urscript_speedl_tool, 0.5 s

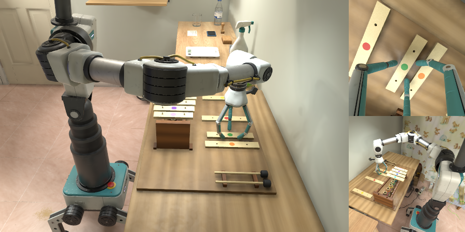R 219 667 835, 0 100 0, -3 0 -100, 55, tips 0 -35 199, 29 17 199, -29 17 199. Base. Camera 699, 0 57 82, 100 0 0

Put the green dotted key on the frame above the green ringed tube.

speedl(in_tool([0.000, 0.001, 0.012, 0.00, 0.00, 0.00]), a=5)
rq_move(178)
set_thumb([0.000, 0.005, 0.000])
set_index([-0.004, -0.003, 0.000])
set_middle([0.004, -0.002, -0.001])
set_base([0.000, 0.000, 0.000])
